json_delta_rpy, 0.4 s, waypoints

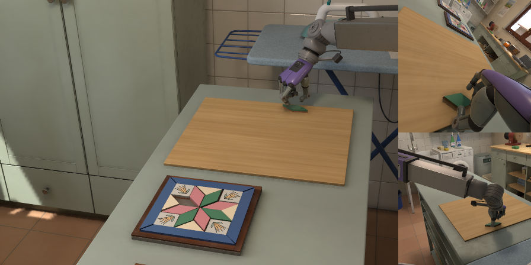R 656 -320 27, 0 0 -100, 55 83 1, 21, tips 17 20 105, 17 76 105, 6 36 86, -9 32 79, -18 32 70. Base. Camera 285 1260 814, 35 -80 -48, -92 -38 -4

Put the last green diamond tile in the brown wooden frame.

{"arm": {"position": {"x": -0.3, "y": 0.1, "z": -19.5}, "rotation": {"roll": -0.2, "pitch": 0.5, "yaw": 0.0}, "grip": 0.22, "thumb": {"thumb_x": -0.1, "thumb_y": 0.4, "thumb_z": -0.5}, "middle": {"middle_x": 0.0, "middle_y": 0.3, "middle_z": -0.2}, "ring": {"ring_x": 0.0, "ring_y": -0.2, "ring_z": -0.9}, "little": {"little_x": 0.6, "little_y": 0.1, "little_z": 0.3}}, "base": {"forward": 0.0, "left": 0.2, "turn_left": 0.0}}
